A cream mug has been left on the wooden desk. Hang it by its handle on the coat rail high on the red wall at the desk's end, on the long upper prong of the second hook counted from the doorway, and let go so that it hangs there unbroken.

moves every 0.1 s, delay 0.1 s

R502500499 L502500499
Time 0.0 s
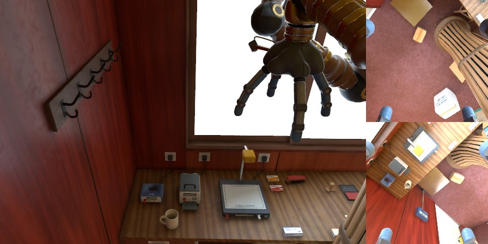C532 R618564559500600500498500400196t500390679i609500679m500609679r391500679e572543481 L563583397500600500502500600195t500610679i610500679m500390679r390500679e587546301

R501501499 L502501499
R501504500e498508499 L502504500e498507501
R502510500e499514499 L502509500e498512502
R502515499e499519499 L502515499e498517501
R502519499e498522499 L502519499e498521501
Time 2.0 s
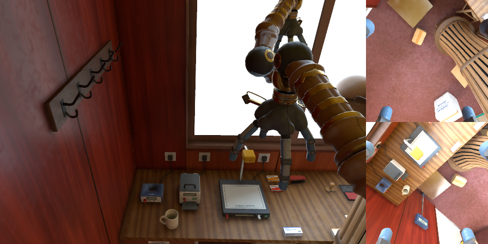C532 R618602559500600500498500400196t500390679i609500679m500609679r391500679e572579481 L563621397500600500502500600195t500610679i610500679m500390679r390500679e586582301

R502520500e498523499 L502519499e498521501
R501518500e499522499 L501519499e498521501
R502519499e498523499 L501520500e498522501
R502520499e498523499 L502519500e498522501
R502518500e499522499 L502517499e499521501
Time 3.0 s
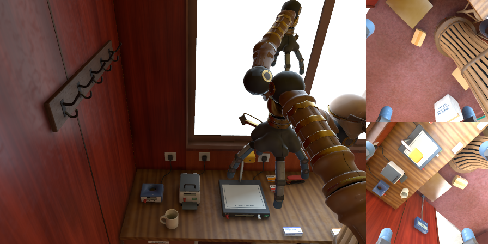C532 R618618559500600500498500400196t500390679i609500679m500609679r391500679e572598481 L563638397500600500502500600195t500610679i610500679m500390679r390500679e587601302

L502501499
hold
R501501500t500502500i499500500m500499500r501500500
R494507501501497500500t500507500i493500500m500493500r507500500
R484515502501494501500t500512500i488500500m500488500r512500500
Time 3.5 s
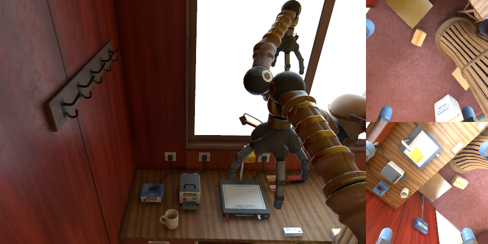C532 R617619559500600500498500400196t500392679i609500679m500609679r391500679e572598481 L563638397500600500502500600195t500610679i610500679m500390679r390500679e587601301

R474523502501491501500t500511500i489500500m500489500r511500500
R467529504502489501500t500508500i489500500m500489500r511500500
R463532504503487502500t500505500i489500500m500489500r511500500
R463533504503487502500t500504500i489500500m500489500r511500500e489525482
R463533505503487502500t500506500i489500500m500489500r511500500
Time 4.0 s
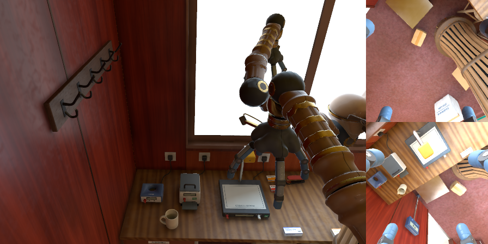C532 R600634561498600503519503402164t500406679i590500679m500590679r410500679e568606473 L563638397500600500502500600195t500610679i610500679m500390679r390500679e586601301

R462533506503487502500t500507500i489500500m500489500r511500500
R462533505503487503500t500508500i489500500m500489500r511500500
R463534505503487503500t500509500i489500500m500489500r511500500e496515482
R463534505503487502500t500509500i496500500m500496500r504500500e501505480
R462533505503487502500t500509500i496500500m500496500r504500500e500506483
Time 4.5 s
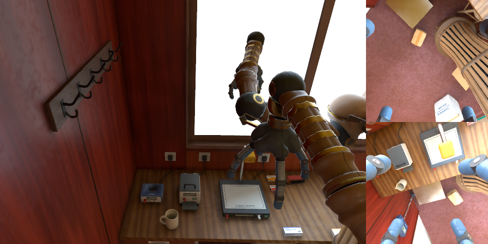C532 R578653564494600506542508410136t500418679i574500679m500574679r426500679e564616465 L563638397500600500502500600195t500610679i610500679m500390679r390500679e587601301

R462533505503487503500t500509500
R462533505504487503500t500501499i493500499m500493499r507500499
R462533505504486502500t500500499i499500500m500499500r501500500
R462534505503486502500t500501500i498500500m500498500r502500500
R463535504503486503500t500511500i489500499m500489499r511500499
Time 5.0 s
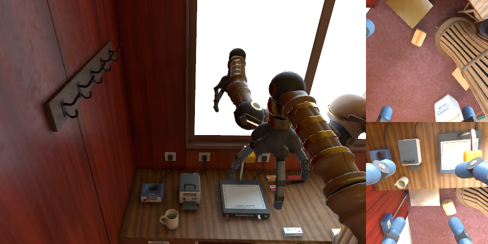C532 R555672567490599509564513424125t500425678i569500679m500569679r431500679e562623459 L563638397500600500502500600195t500610679i610500679m500390679r390500679e587601301

R464536503503486503500t500504500i501500500m500501500r499500500
R464536502503486503500e494524498
R465536501504486503500t500497500
R466537499504485503500
R467538498503484503500
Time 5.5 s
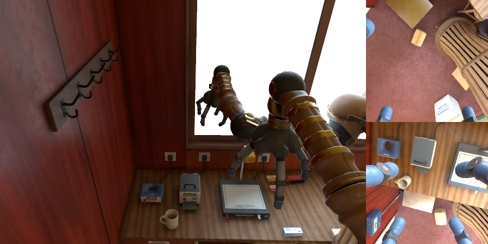C532 R534693568484598510581519445121t500430679i570500679m500570679r430500679e559634459 L563638397500600500502500600195t500610679i610500679m500390679r390500679e587601301

R468540497503484503500
R469540496503484503500
R470541494504484503500
R472542492504484503500
R474543490503483503500
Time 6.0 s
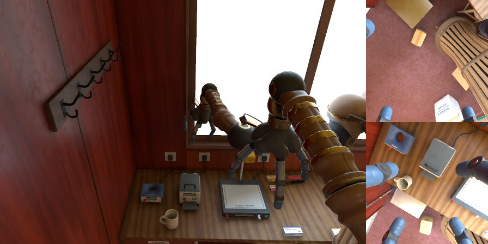C532 R516716565478597509593524473121t500430679i570500679m500570679r430500679e558645458 L563638397500600500502500600195t500610679i610500679m500390679r390500679e587601301

R475543489503482503500
R477543487504483503500
R479544485504483503500
R482544483503482503500
R484544482503482503500
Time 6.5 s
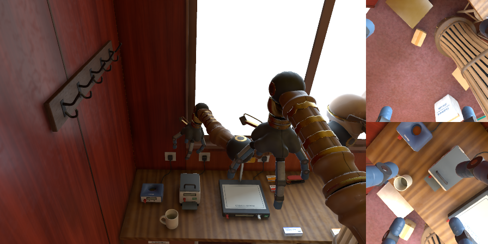C532 R503741558472596506596528507121t500430679i570500679m500570679r430500679e557660456 L563638397500600500502500600195t500610679i610500679m500390679r390500679e587601301

R486544481503483503500
R488544479503483503500
R490544477503482503500
R492544476503482503500
R493544475503483503500
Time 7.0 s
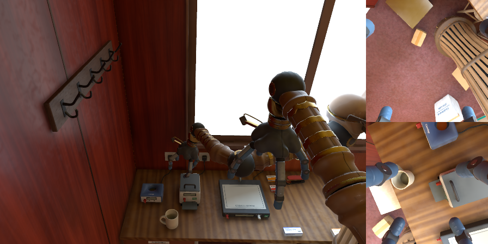C532 R495766546467594501587530540121t500430679i570500679m500570679r430500679e560675453 L563638397500600500502500600195t500610679i610500679m500390679r390500679e587601301

R494544474504483503500
R494544474503482503500
R494544475503483503500
R494544475503483503500
R494544474503482502500
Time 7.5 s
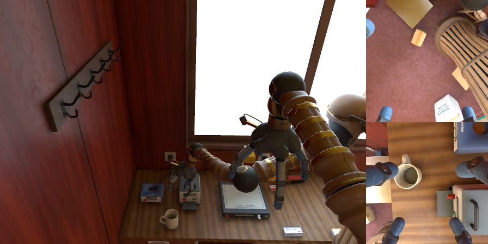C532 R490791531463593495567530568121t500430679i570500679m500570679r430500679e565692448 L563638397500600500502500600195t500610679i610500679m500390679r390500679e587601301

R494543476503483502500
R494542477503484503500
R495535480502486503500
R497526484501489502500
R499514491501494501500
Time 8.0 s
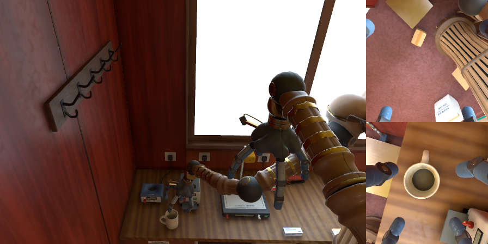C532 R487813518463592489543528586121t500430679i570500679m500570679r430500679e571707449 L563638397500600500502500600195t500610679i610500679m500390679r390500679e587601301

R500505497
hold
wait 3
R502498501
hold
R501498501
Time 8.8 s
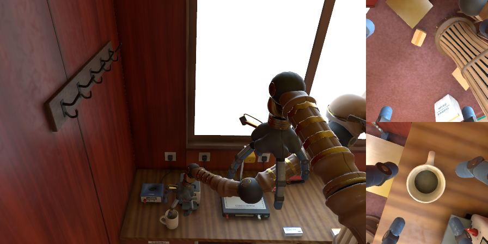C532 R487816517463592488540527587121t500430679i570500679m500570679r430500679e572710449 L563638397500600500502500600195t500610679i610500679m500390679r390500679e587601301

hold
hold
R499506499
R497513498
R496517498500501500500
R496517499
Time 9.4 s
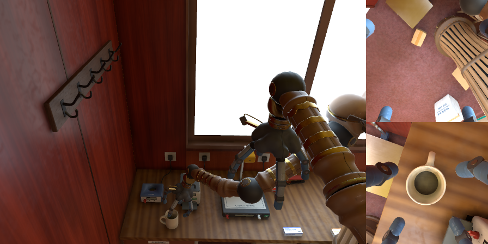C532 R486819516463592488540527587121t500430679i570500679m500570679r430500679e572711451 L563638397500600500502500600195t500610679i610500679m500390679r390500679e587601301

R496518498
R495518497500501501500t500502500i498500500m500498500r502500500
R496518498t500504500i495500500m500495500r505500500
R496517498500501501500t500502500i498500500m500498500r502500500
R496516497t500503500i495500500m500495500r505500500
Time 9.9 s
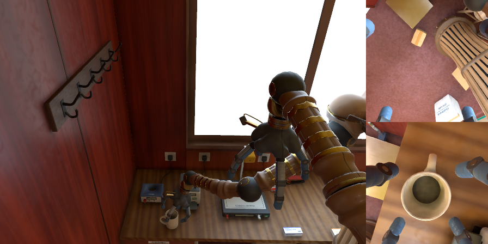C532 R482829515463592489542527587118t500431679i569500679m500569679r431500679e574716457 L563638397500600500502500600195t500610679i610500679m500390679r390500679e587601301

R497514498500501500500t500511499i485500498m500485498r515500498
R499507499t500502500i496500500m500496500r504500500
R500501500i503500500m500503500r497500500
hold
hold
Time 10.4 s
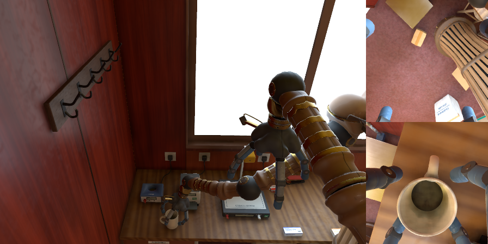C532 R480835514463592489543527586106t500436679i561500679m500561679r439500679e574718461 L563638397500600500502500600195t500610679i610500679m500390679r390500679e587601301

Rt500503500i497500500m500496500r504500500
Rt500509500i490500500m500490500r510500500
Rt500512500i488500500m500488500r512500500
Rt500512500i488500500m500488500r512500500
Rt500512500i488500500m500488500r512500500
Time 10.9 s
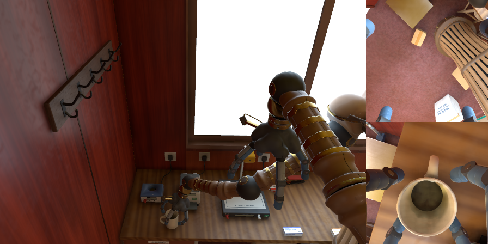C532 R480835514463592489543527586095t500443679i558500679m500557679r443500679e574718461 L563638397500600500502500600195t500610679i610500679m500390679r390500679e587601301

Rt500501500i499500500m500499500r501500500
Rt500505498i492500497m500491497r509500497
Rt500512495i481500493m500479492r521500492
Rt500522492i469500488m500468487r532500487
Rm499469487r532501487
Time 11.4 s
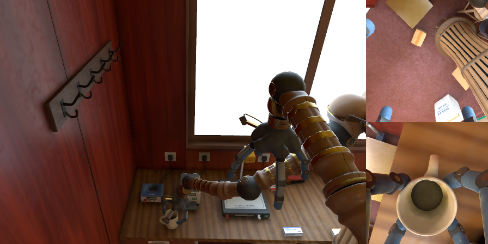C532 R480836514463592489543527586076t500453677i546500677m501548678r452499678e574718461 L563638397500600500502500600195t500610679i610500679m500390679r390500679e587601301

R502496500
R502490499
R503482499
R505474498
R506470498e495485485
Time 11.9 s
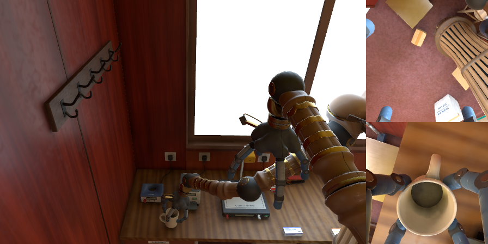C532 R481830514463592489543528586073t500454677i545501677m501547677r453499677e574717458 L563638397500600500502500600195t500610679i610500679m500390679r390500679e587601301

R504472498
R503479499
R502488499
Ri473498489r530503488
hold
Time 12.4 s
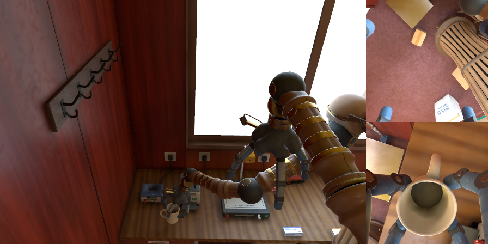C532 R482820513463592489543527586073t500454677i545501677m501547677r453499677e573711450 L563638397500600500502500600195t500610679i610500679m500390679r390500679e587601301

hold
R501486502498499501500
R500472503497499502500
R498460504495499503500i473497489m497471489r530503488
R496452505494499504500
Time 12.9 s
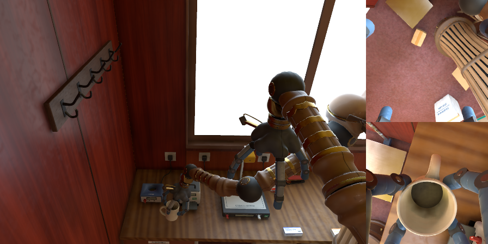C532 R482813514461591486541531586073t500454677i545501677m501547677r453499677e571708450 L563638397500600500502500600195t500610679i610500679m500390679r390500679e587601301

R496447506494498504500
R496446505493498504500e486472507
R496446506492498504500e485470511
R496445506493498504500e487471510
R496445506493498504500e488471511
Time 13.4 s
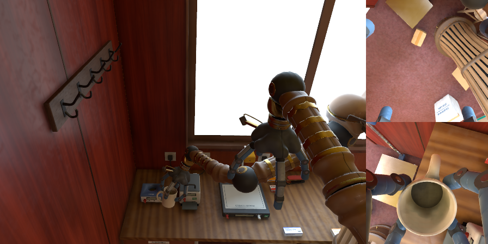C532 R479784516455585474536545582073t500454677i545501677m501547677r453499677e565694450 L563638397500600500502500600195t500610679i610500679m500390679r390500679e587601301

R496445506493498504500
R497445505492499504500
R496445504492498504500i473496489m496471488r530504488
R496445504493498504500
R496445503493498504500
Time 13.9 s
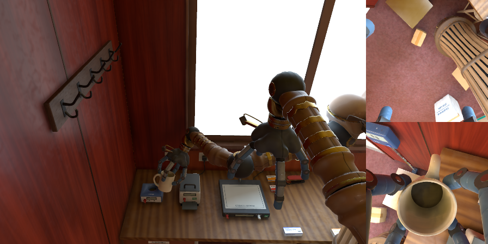C532 R476754518449577462530557576073t500454677i545501677m501547677r453499677e560678454 L563638397500600500502500600195t500610679i610500679m500390679r390500679e587601301

R496445500493498504500
R496445499493498504500
R496446497492498504500
R496446496492498504500
R496446495493498505500e498462512
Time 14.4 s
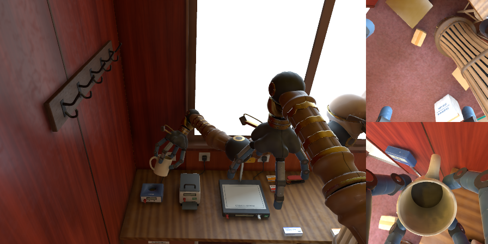C532 R473725517445568451523569569073t500454677i545500677m501547677r453499677e557662459 L563638397500600500502500600195t500610679i610500679m500390679r390500679e587601301

R496446493493498505500e500454512
R497446491493498504500e502460509
R497447490493498504500e504463508
R496447488493498504500e506459509
R496447487493498504500m495471488r530505487e507463507
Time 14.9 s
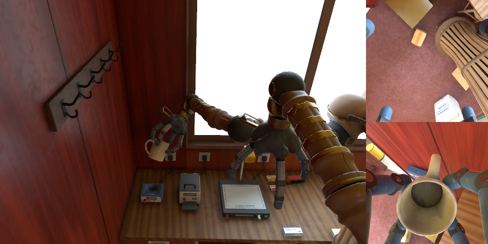C532 R470695512442556441515579560073t500454677i545500677m501547677r453499677e558639462 L563638397500600500502500600195t500610679i610500679m500390679r390500679e587601301

R496448486494498504500
R496449485494498504500
R496449483493499504500
R497449482493499504500
R497450481493498505500
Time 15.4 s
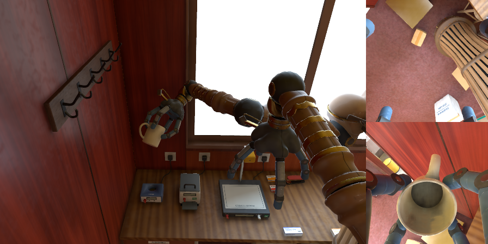C532 R467667503440544433508586550073t500454677i545501677m501547677r453500677e562621462 L563638397500600500502500600195t500610679i610500679m500390679r390500679e587601301

R496450480493498505500e506486498
R496450479493498504500
R496451479494498504500
R497451479494499504500
R497451478493499504500i473495489m494471488r530505488
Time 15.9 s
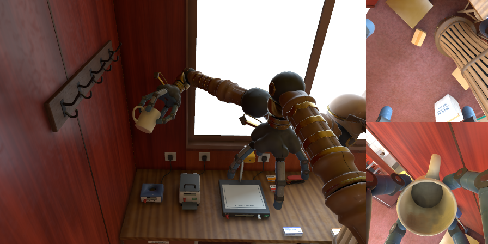C532 R463640492440532427500592540073t500454677i545501677m501547677r453500677e568609460 L563638397500600500502500600195t500610679i610500679m500390679r390500679e587601301

R497451479493499505500
R497451479493498505500
R497451479493498504500e506492499
R496451479494499504500e502498497
R493454480494499504500
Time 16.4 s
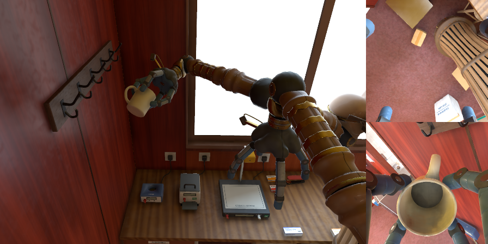C532 R461612479440519422493596528073t500454677i545500677m501547677r453500677e574599457 L563638397500600500502500600195t500610679i610500679m500390679r390500679e587601301

R490457482494499504500
R484464487495499504500
R478472492496500503500
R473483498
R472491502
